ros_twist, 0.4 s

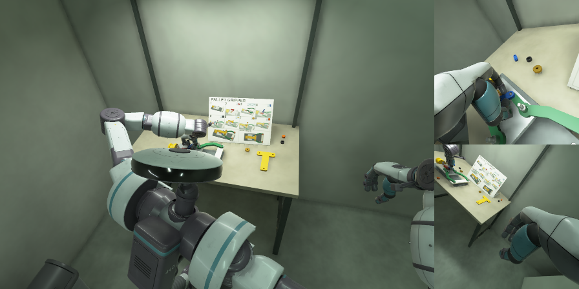R 528 -499 385, 0 0 -100, 81 59 0, 28, tips 22 33 153, 34 82 155, 9 82 154. L 610 464 55, 0 3 -100, 3 -100 -3, 4, tips 24 -40 133, 27 -73 135, 9 -55 79. Base. Camera -159 -375 1075, 58 46 -67, 58 -81 -6

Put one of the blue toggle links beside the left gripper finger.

right_twist: {linear: {x: 0.000, y: 0.000, z: 0.000}, angular: {x: 0.00, y: 0.00, z: 0.00}}
right_gripper: {position: 0.029}
right_thumb: {thumb_x: 0.000, thumb_y: 0.000, thumb_z: 0.000}
right_index: {index_x: 0.000, index_y: 0.000, index_z: 0.000}
right_middle: {middle_x: 0.000, middle_y: 0.000, middle_z: 0.000}
left_twist: {linear: {x: 0.000, y: 0.000, z: 0.000}, angular: {x: 0.00, y: 0.00, z: 0.00}}
left_gripper: {position: 0.005}
left_thumb: {thumb_x: -0.003, thumb_y: 0.011, thumb_z: 0.003}
left_index: {index_x: -0.002, index_y: -0.010, index_z: 0.004}
left_middle: {middle_x: 0.000, middle_y: 0.000, middle_z: 0.000}
cmd_vel: {linear: {x: 0.000, y: 0.000}, angular: {z: 0.000}}
